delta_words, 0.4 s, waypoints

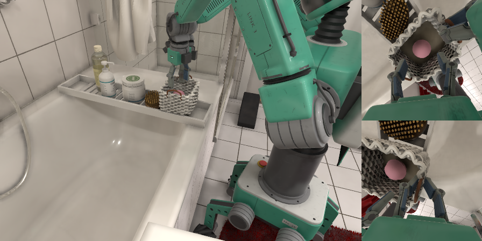R 27 439 905, -6 98 -21, 28 22 93, 9. L 10 403 819, 2 100 7, 73 -6 68, 68. Base. Camera 1134, 3 59 81, 100 -4 0

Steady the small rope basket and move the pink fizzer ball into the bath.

R right 1 near 1 tipaway 0 close 3 L right 3 down 76 away 5 B500500500
